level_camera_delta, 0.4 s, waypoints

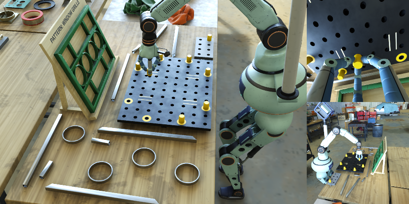R -25 987 1336, 1 100 1, -83 1 -56, 18, tips 0 -16 145, 14 9 145, -15 9 145. Base. Camera 1098, 0 67 75, 100 1 0

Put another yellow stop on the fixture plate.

R421501388499500501504t500528482i467481472m534479471 B500500500
